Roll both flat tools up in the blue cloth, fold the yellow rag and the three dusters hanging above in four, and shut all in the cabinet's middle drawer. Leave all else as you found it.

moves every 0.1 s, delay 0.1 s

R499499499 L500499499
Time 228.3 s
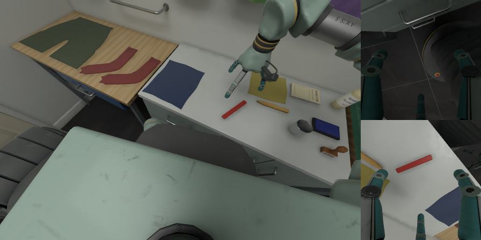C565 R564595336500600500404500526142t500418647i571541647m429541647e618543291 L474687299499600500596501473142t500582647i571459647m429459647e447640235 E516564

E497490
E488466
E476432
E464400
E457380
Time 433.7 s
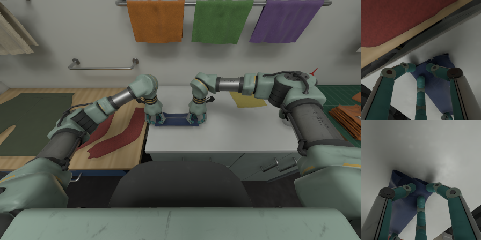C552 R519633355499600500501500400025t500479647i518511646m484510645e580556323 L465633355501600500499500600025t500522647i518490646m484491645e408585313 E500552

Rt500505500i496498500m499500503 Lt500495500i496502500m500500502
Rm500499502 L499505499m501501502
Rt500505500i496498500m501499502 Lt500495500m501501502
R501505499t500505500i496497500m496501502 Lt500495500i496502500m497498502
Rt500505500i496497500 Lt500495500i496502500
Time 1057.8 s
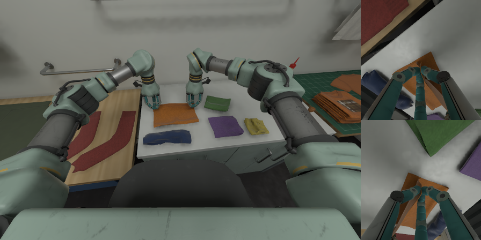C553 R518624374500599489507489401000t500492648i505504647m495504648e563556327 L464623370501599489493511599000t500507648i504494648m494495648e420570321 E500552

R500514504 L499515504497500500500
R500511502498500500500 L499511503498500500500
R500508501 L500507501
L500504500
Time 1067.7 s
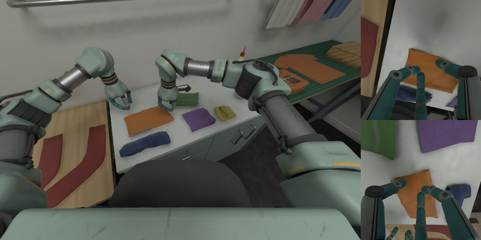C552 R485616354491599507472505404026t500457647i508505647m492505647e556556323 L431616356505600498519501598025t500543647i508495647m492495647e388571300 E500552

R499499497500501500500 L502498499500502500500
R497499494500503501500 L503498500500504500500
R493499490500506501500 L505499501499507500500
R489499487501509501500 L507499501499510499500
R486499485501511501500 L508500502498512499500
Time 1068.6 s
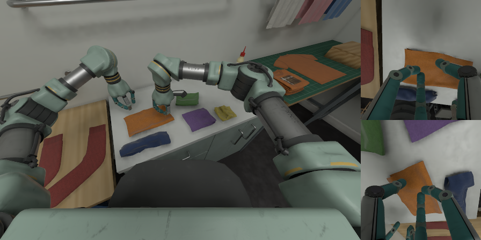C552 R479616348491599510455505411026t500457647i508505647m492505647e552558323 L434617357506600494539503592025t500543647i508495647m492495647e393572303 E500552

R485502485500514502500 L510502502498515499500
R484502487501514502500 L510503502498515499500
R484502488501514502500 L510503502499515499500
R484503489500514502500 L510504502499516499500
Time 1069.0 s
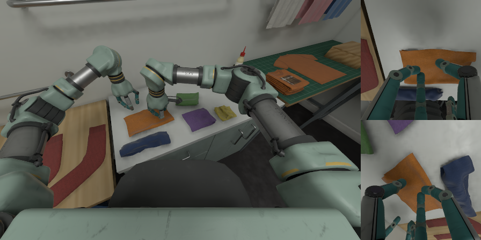C552 R474617344490599511443504418026t500457647i508505647m492505647e549560323 L437618358506599491552504585025t500543647i508495647m492495647e396573305 E500552

R484504490500513501500 L510504502499516499500
R485505491500513501500 L510505502499515499500
R485506492500513501500 L511505501500515498500
R486508492499514501500 L511507500500515498500
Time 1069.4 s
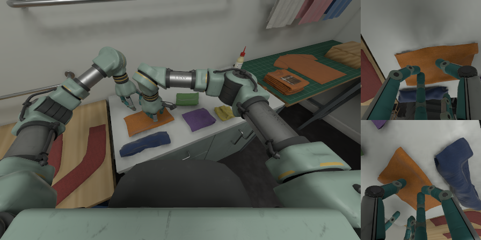C552 R468619341491599513430503429026t500457647i508505647m492505647e542562322 L440620359505599488568505573025t500543647i508495647m492495647e400576307 E500552

R486510492499514501500 L512509499500515497500
R486512491499514501500 L512510498500515497500
R487513492499514501500 L512511498500515497500
R488512493500512502500 L511510497501514497500
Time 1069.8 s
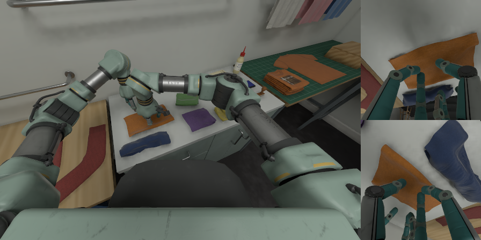C552 R463623338492599513419502441026t500457647i508505647m492505647e537566321 L444623359507599487580503561025t500543647i508495647m492495647e403580308 E500552

R490511494500511501500 L510509497501512498500
R493508495500508501500 L508507497500509498500
R495505496500506501500 L506505498500507499500
hold
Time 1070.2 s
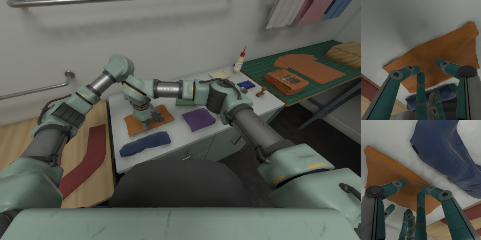C552 R460626337493599514413501450026t500457647i508505647m492505647e534569320 L447626358507599487586500550025t500543647i508495647m492495647e405582308 E500552

hold
R501499499
R501499499500500500500
hold
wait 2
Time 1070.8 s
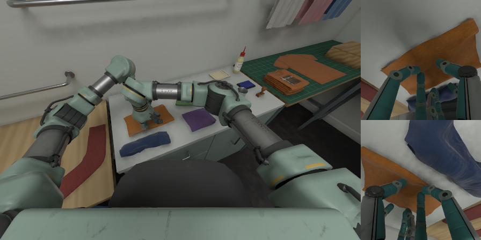C552 R459627337493599514412500452026t500457647i508505647m492505647e533570319 L447627359507599486588500547025t500543647i508495647m492495647e406583308 E500552

hold
R502498499 L502498499
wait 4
R501502499 L501502499
R501505499 L501505499
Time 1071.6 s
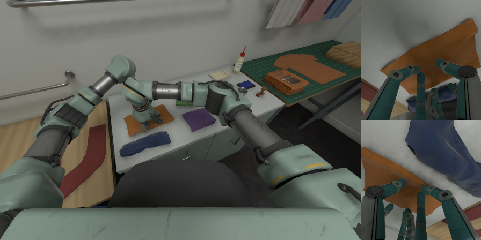C552 R459627337493599514412500452026t500457647i508505647m492505647e534569320 L447627359507599486588500547025t500543647i508495647m492495647e406583308 E500552

R501509499 L501509499
R501510499 L501510499
R501511499 L501510499
R501511499 L501510499
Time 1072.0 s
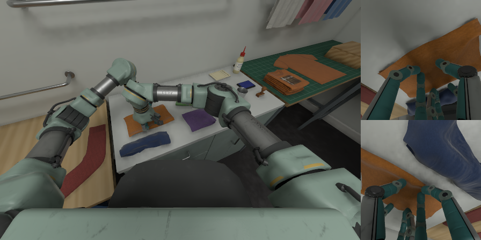C552 R459631337493599514412500452026t500457647i508505647m492505647e534572319 L448631359508599486588500547025t500543647i508495647m492495647e407586308 E500552

R501510499 L500510499
R501508499 L500508499
R501505499
hold
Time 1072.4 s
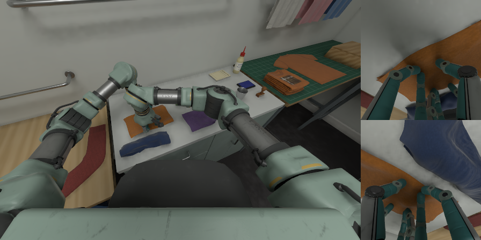C552 R459634337493599514412500452025t500457647i507505646m492505647e533574319 L447634359507599486588500547025t500543647i507495646m492495647e407588307 E500552

L501500498
hold
hold
Lt500494500
hold
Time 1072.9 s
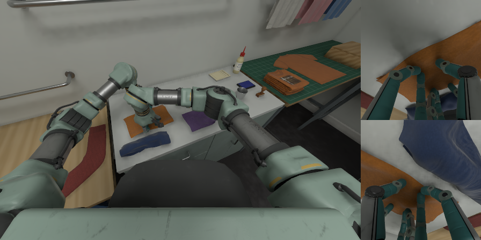C552 R459634337492599514412500452025t500457647i507504646m492505647e533574319 L447634359507599486588500547024t500542647i507495646m492495647e407588307 E500552

Lt500494500
Lt500494500
Lt500495500
hold
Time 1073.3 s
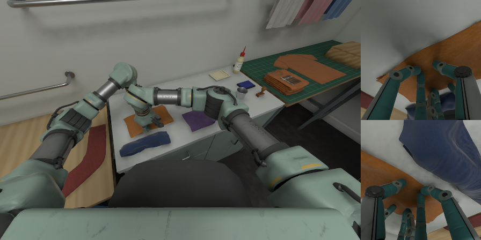C552 R459634337493599514412500452025t500457647i507504646m492505647e533574319 L447634359507599486588500547018t500534647i507495646m492495647e407588307 E500552

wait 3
Rt500503502
hold
Rt500504501
Rt500506500 L501500499
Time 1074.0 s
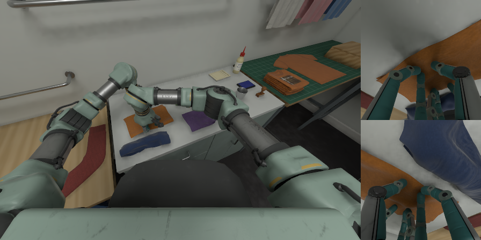C552 R459634337493599514412500452024t500459649i507505646m492505647e533574319 L447634359507599486588500547018t500532647i507495646m492495647e407588307 E500552

Rt500507500
Rt500506500
Rt500506499
Rt500506499
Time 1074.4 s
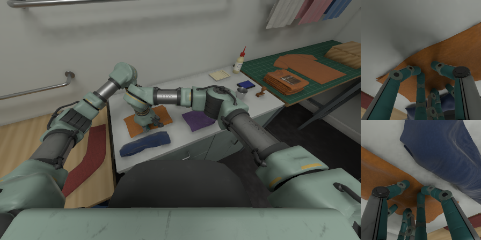C552 R459634337493599514412501452019t500466648i507505646m492505647e533574319 L447634359507599486588500547018t500532647i507495646m491495647e407588307 E500552

Rt500506499
Rt500505500
Rt500505500
Rt500505500
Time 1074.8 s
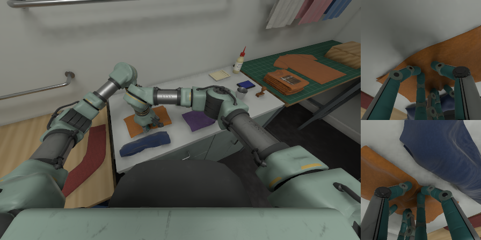C552 R459634337493599514412501452016t500471648i507505646m492505647e533574319 L447634359507599486588500547018t500532647i507495646m491495647e407588307 E500552

Rt500505499
Rt500506499
Rt500506499
Rt500505499
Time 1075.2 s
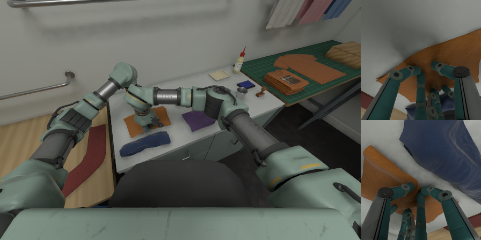C552 R459634337493599514412500452012t500477647i507505646m492505647e533574319 L447634359507599486588500547018t500532647i507495646m491495647e407588307 E500552

Rt500504499 Lt500496500
Lt500497501
Lt500497501
Lt500497501
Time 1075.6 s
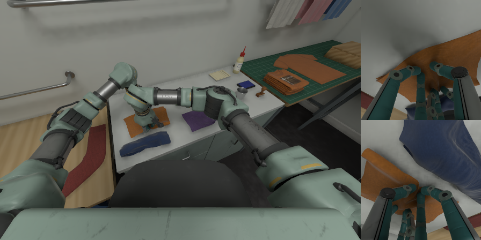C552 R459634337493599514412500452009t500480646i507505646m492505647e533574319 L447634359508599486588500547016t500529648i507495646m491495647e407588307 E500552

Lt500496501
hold
Lt500496501
hold
Lt500496500
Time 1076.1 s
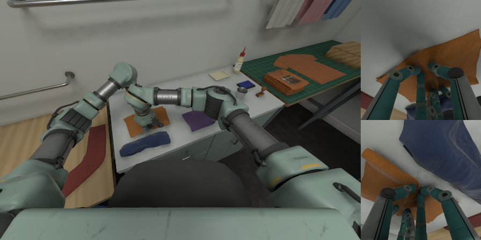C552 R459634337492599514412500452009t500480646i507505646m492505647e533574319 L448634359508599486588499547013t500525649i507495646m491495647e407588307 E500552

Lt500495500
Lt500495499
Lt500494499
Lt500494499
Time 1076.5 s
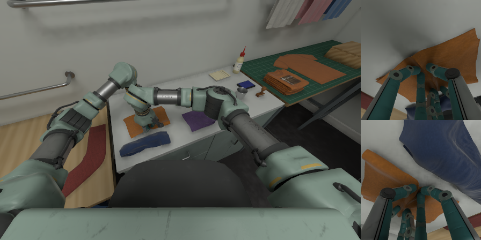C552 R459634337492599514412500452009t500480646i507505646m492505647e533574319 L448634359508599486588499547010t500520648i508495646m491495647e407588307 E500552

Lt500494499
Lt500494499
Lt500494498
Lt500493498
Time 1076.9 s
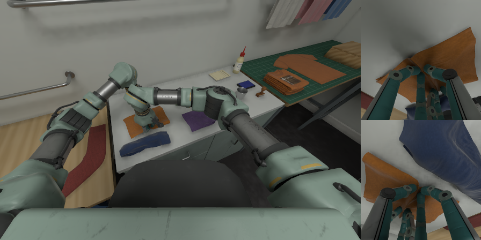C552 R459634337492599514412500452009t500480646i507505646m492505647e533574319 L447634359508599486588500547006t500514648i507494646m492495647e407588307 E500552

Rt500502500 Lt500493498
Rt500503501 Lt500494498
Lt500493497
Rt500504501 Lt500493497
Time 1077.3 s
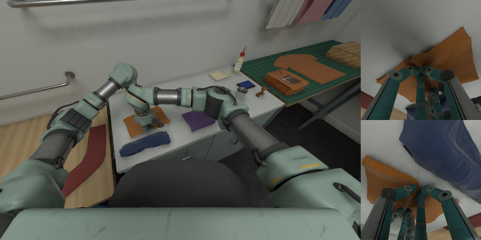C552 R459634337492599514412500452008t500482647i507505646m492505647e533574319 L447634359508599486588500547004t500510647i507494646m492494647e407588307 E500552

Rt500504500 Lt500493497
Rt500505499
Rt500506498
Rt500506498
